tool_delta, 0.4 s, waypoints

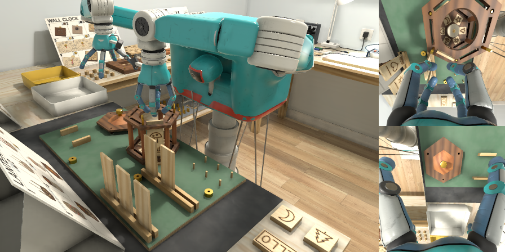R -275 318 981, 1 100 1, -100 1 1, 126, tips 0 -94 108, 94 0 109, 0 92 111, -94 0 109. L -82 329 696, 0 100 -1, 4 1 100, 30, tips 0 22 123, 22 0 123, 0 -22 123, -22 0 123. Base. Camera 524, 1 48 88, 100 -2 0

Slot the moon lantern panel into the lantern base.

R500500500t500500500i500500499m500502498r500500500 L478441500500499402501t500500500i501500500m500500500r500500500 B500500500
